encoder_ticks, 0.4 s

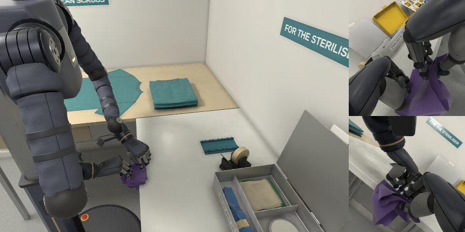R joints 5 34 -102 95 -75 -85 119, 230 -100 890, 57 7 -82, 81 10 58, 1, tips 15 34 125, 22 51 126, 3 50 126, -13 47 122, -28 49 109. L joints 19 24 -90 92 -37 -26 69, 294 -83 871, 19 -29 -94, -52 78 -34, 0, tips 21 -45 81, 17 -48 125, 6 -44 74, -10 -40 67, -22 -39 60. Torso joints 940. Base. Camera 236 -794 1611, 23 80 -56, 96 -28 -1
2101,2437,884,3133,1196,1079,3401,1,15,34,125,22,51,126,3,50,126,-13,47,122,-28,49,109,2264,2323,1024,3090,1626,1758,2837,0,21,-45,81,17,-48,125,6,-44,74,-10,-40,67,-22,-39,60,940,0,0,2048

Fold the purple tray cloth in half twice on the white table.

2101,2437,884,3133,1195,1079,3402,0,16,47,121,21,43,123,4,45,124,-13,47,122,-28,50,109,2257,2320,1030,3082,1615,1764,2841,0,21,-45,81,17,-48,125,6,-44,75,-10,-40,67,-22,-39,60,940,0,0,2048
